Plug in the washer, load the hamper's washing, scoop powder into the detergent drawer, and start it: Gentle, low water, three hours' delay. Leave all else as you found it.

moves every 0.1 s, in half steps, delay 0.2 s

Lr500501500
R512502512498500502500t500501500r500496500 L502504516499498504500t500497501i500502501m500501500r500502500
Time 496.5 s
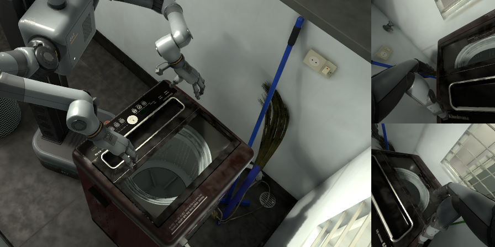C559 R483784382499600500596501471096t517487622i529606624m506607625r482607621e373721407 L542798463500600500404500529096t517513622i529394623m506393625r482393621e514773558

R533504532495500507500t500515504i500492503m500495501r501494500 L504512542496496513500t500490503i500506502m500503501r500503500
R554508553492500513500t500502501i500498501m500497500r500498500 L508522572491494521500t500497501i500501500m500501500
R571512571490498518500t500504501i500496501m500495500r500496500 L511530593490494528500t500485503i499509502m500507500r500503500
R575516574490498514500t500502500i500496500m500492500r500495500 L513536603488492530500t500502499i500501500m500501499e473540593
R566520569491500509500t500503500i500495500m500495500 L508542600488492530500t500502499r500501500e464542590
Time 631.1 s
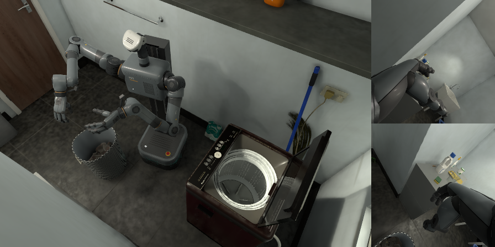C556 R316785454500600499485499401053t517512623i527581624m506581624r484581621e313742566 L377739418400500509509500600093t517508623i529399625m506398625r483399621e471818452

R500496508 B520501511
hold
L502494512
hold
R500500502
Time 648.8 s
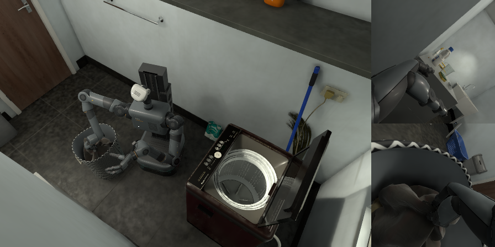C556 R291947495518593530402520498002t515531623i524548624m506550625r487549621e306833547 L378828404400500504504501600093t517508623i529399625m506398625r483399621e471906444

R497402460512512504500
R493400466508510504500
R491398470506508502500
R489398476504508500500
R489398480502508498500
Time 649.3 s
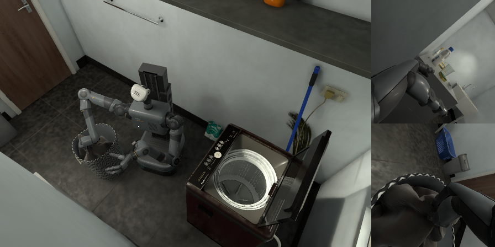C556 R290921485518591538402515511002t515531623i524548624m506550625r487549621e307829546 L378828404400500504504500600093t517508623i529399625m506398625r483399621e471906444

R490400488500508498500
R490404496498506498500e511494518
R490416504498506498500
R492430510498504498500
R494456510498502500500
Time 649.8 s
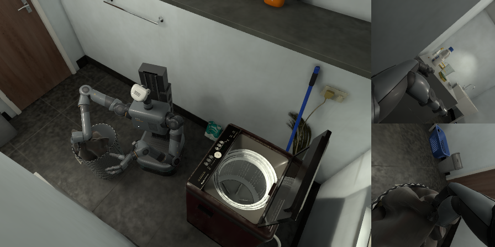C556 R288895482522591536403517517002t515531623i524548624m506550625r487549621e310826551 L379828404400500504504501600093t517508623i529399625m506398625r483399621e471907444

R498482504
R500496500
hold
hold
hold
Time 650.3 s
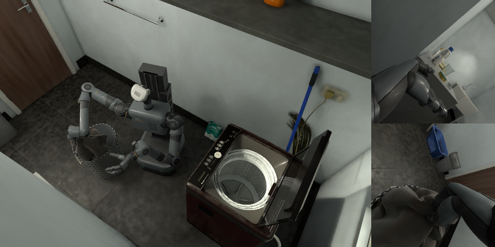C556 R287887483523591534403517518002t515531623i524548624m506550625r487549621e311825553 L378828404400500504504500600093t517508623i529399625m506398625r483399621e471907444

hold
hold
hold
hold
hold
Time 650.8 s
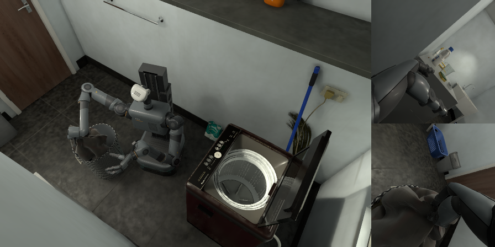C556 R287887483523591535403517518002t515531623i524548624m506550625r487549621e311825553 L378828404400500504504500600093t517508623i529399625m506398625r483399621e471907444

hold
hold
hold
hold
hold
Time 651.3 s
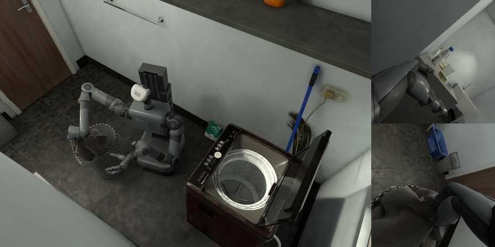C556 R287887483523591535403517518002t515531623i524548624m506550625r487549621e311825553 L378828404400500504504501600093t517508623i529399625m506398625r483399621e471907444

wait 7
R506482488498492500500
R509464476494482500500
R513446464490474500500
R515436457488468502500
R517434455488466502500
R519434457488466502500
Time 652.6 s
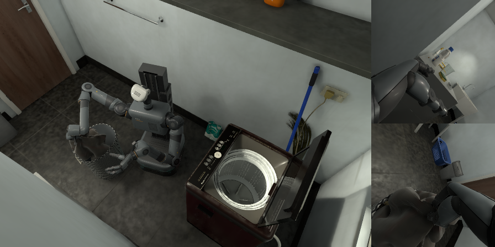C556 R289877476516593532402517499002t515531623i524548624m506550625r487549621e311825553 L378828404400500504504501600093t517508623i529399625m506398625r483399621e471907444

R519434459488466502500
R521436459488466502500
R521438459486466502500
R523440461486466502500
R525442463486466502500
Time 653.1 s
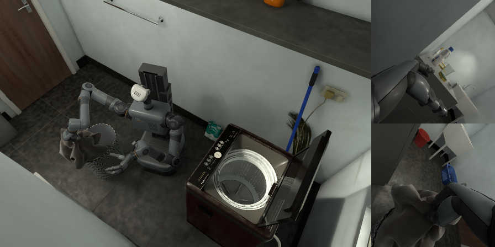C556 R294860465505597524407513467002t516531623i524549624m506550625r487549621e311825552 L378828404400500504504500600093t517508623i529399625m506398625r483399621e471907444

R527444461484466503500
R529444461484466503500m500485491
R529448461484468503500
R531450459484468503500i498474485
R533452459484468503500
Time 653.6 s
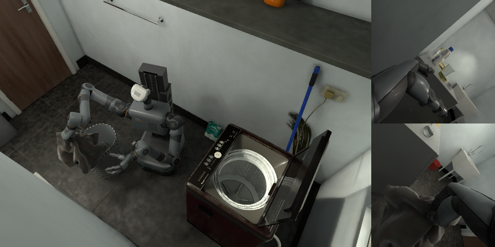C556 R300846454497599511422504438002t516532623i524549624m506550625r487549621e310824551 L379828404400500504504501600093t517508623i529399625m506398625r483399621e471907444

R535454457484468503500
R537454457482468503500
R541456455482466503500
R541456455482468503500
R541458455482468503500
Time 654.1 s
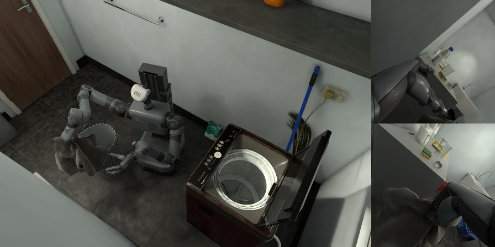C556 R310833441494600494444492418002t516532623i524549624m506550625r487548621e309824546 L378828404400500504504501600093t517508623i529399625m506398625r483399621e471907444

R543458455482468503500
R543458455482468503500
R544460452482468503500
R544460452482468503500
R545460454482468503500
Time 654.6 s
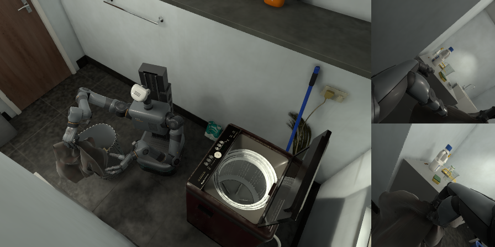C556 R321822428495597477471477407002t516532623i524549624m506550625r487548620e307824539 L379828404400500504504501600093t517508623i529399625m506398625r483399621e471907444

R543460455480468503500
R543460455480468503500
R543460455482468501500e499496466
R547460454482468503500
R555462456480470503500
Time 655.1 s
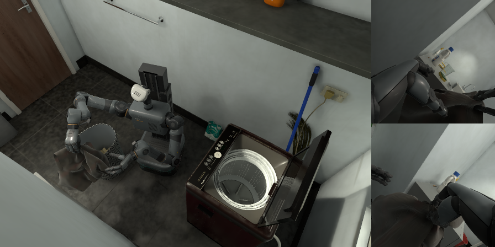C556 R333812414503592461499461408002t517532623i524549625m506550625r487548620e305824529 L378828404400500504504501600093t517508623i529399625m506398625r483399621e471907444

R567468458482472503500
R583480471488482500500
R598490485494492500500
R606496494
R606498496
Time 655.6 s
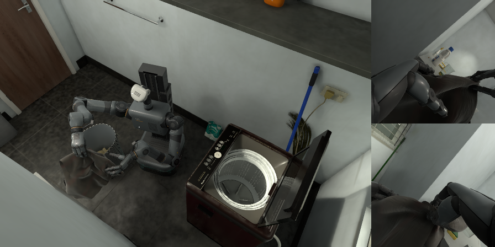C556 R353805405510587452518451415002t517532623i524549625m506550625r487547620e306823516 L378828404400500504504500600093t517508623i529399625m506398625r483399621e471907444

R598500497e516484453
R588498497e519482457
R572498500 Lt500496501i500501500m500501500r500504500
R556500498 Lt500490502i500505501m500503500r500505500
R530500499 Lt500484503i500508502m500505500
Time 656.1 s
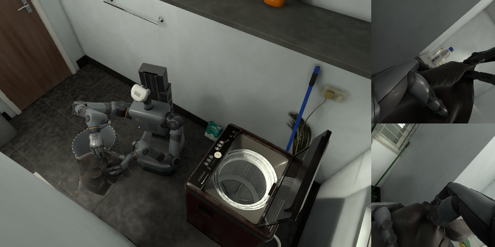C556 R377805404510587451518451415002t517532623i524549625m506550625r487547620e311819504 L379828404400500504504500600092t517508624i529399625m506398625r483399621e471907444

Lt500490502i500506501r500503500
Lt500498500i500502500r500503500
Lt500504499i500499499
R502500500 Lt500505499i500497499m500499500
R502500500500498500500 Lt500504499r500502500
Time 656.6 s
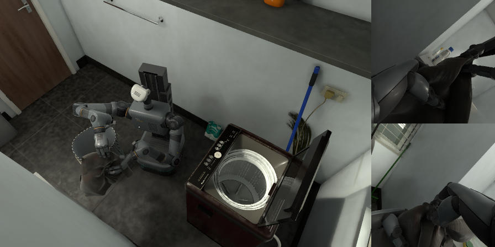C556 R381805404510587451518450415002t517532623i524549625m506550625r487547620e312819501 L379828404400500504504500600076t517497626i528405626m506403625r483405621e471907444

Lt500503499
Lt500503499
hold
hold
Lt500501500
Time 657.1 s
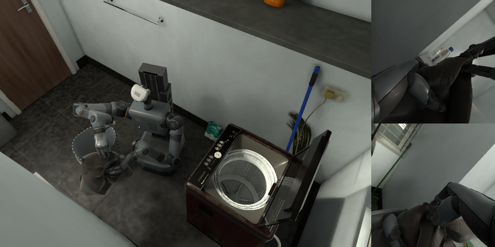C556 R381805404510587452518451415002t517532623i524549625m506550625r487547620e312819501 L379828404400500504504500600083t517503624i528403626m506402625r483407621e471907444

hold
hold
Li500499500
hold
hold
hold
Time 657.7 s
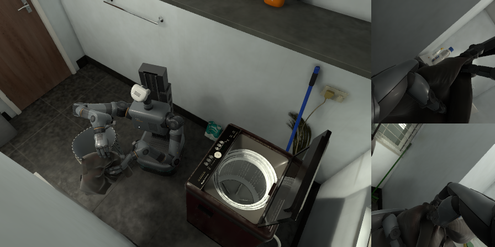C556 R381805404510587452518451415002t517532623i524549625m506550625r487547620e312819501 L379828404400500504504500600086t517505624i528402625m506402625r483407621e471907444

hold
hold
hold
hold
hold
hold
hold
hold
hold
Lt500501500
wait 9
Lt500495501i500502500m500501500
Lt500479502i499511501m500506500
Lt501462499i499520501m500511500
Lt503455494i498524500m500513499r500501500
Lt503466491i499520498m500511499r500503500
Lt504465481i497531490m500526495r501509500
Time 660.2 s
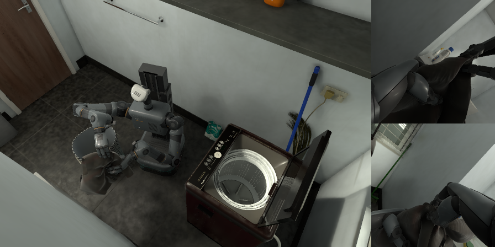C556 R381805404510587452518451415002t517532623i524549625m506550625r487547620e312819501 L379828404400500504504500600038t517471624i527420627m506413624r483407621e471907444

Lt503475485i498529490m500527496r501513500
Lt503482489r501516500
Li498522492m500514497r502517500
Lt503480489i498523492m500514496r502517500
Lt503479488i498523491r501513500
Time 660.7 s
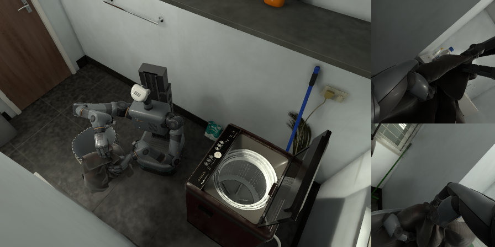C556 R381805404510587452518451415002t517532623i524550625m506550625r487547620e312819501 L379828404400500504504500600004t519454618i525435624m506433623r485426621e471907444

Lt503478488i498524491m500514496r501509500
Lt503477487i498524490m500514495
L502498502t503476486i498525490m500515495r500505499
L504496506t504475486i498526490r500505499
Li498526489m500515494
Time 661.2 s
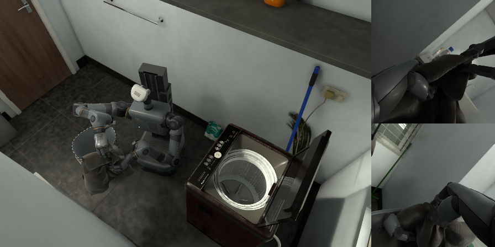C556 R381805404510587452518451415002t517532623i524550625m506550625r487547620e312819501 L379828404400500504504501600003t519455618i525435625m506436624r486438622e471907444

Lt503474485i498526489m500515494r500504499
Lt503473484i498527488r500504499
Lm500515494
hold
hold
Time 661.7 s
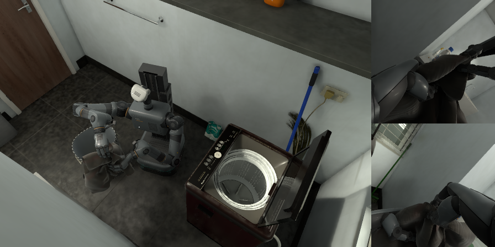C556 R381805404510587452518451415002t517532623i524550625m506550625r487547620e312819501 L379827405400500504504500600002t519456619i525436625m506437625r486440622e471907444

Lt504472484r500504499
hold
hold
hold
Lm500515493
